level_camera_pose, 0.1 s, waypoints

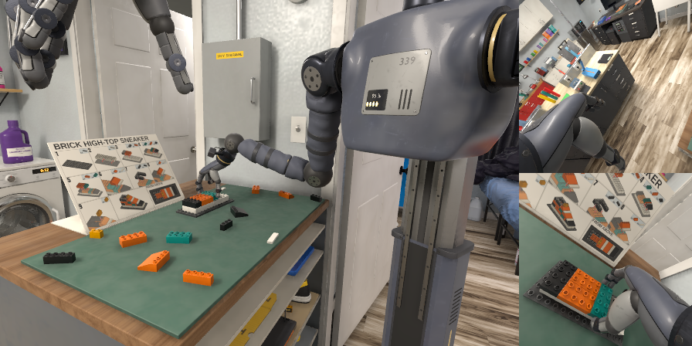R -186 311 1081, -1 100 -2, -86 0 52, 66, tips 15 6 124, 24 87 126, 7 87 125, -11 43 56, -22 42 51. L -126 -26 275, 0 100 0, 84 0 55, 96, tips 15 12 123, 21 -106 124, 4 -106 125, -13 -107 122, -28 -104 102. Base. Camera 371, 0 21 98, 100 -2 0
R453578520499600498414500552066t500500500i500500500m500500500r500500500l500500500 L469493319500600500584500555096t500500500i500500500m500500500r500500500l500500500 B500500500

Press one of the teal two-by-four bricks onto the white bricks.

R453574520500600500414500551067t500499500i500501500m500501500r501497504l501497505
